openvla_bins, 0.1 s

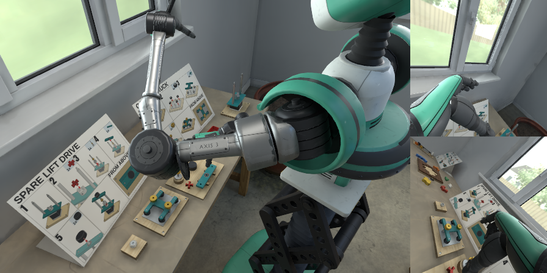R -39 93 922, -45 70 56, -84 -12 -53, 72, tips 15 -12 123, 15 106 124, 6 43 74, -10 40 67, -22 39 59. L -85 -350 865, 49 -3 87, 75 53 -40, 96, tips 15 12 123, 21 -106 124, 4 -106 125, -13 -107 122, -28 -104 102. Base. Camera 844, 0 -76 -65

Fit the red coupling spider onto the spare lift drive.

128 128 128 128 128 128 191 128 128 128 128 128 128 128 128 128 128 128 128 128 128 128 128 128 128 128 128 128 255 128 128 128 128 128 128 128 128 128 128 128 128 128 128 128 132 119 127
